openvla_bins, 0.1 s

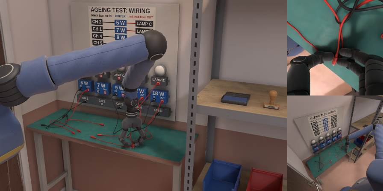R -63 282 1715, 1 96 29, 95 -10 29, 11, tips 0 -15 159, 15 21 159, -15 15 161. Base. Camera 817, 0 -95 -32

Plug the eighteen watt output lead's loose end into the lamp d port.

128 128 128 128 128 128 0 128 131 126 128 125 127 128 126 127 128 128 128
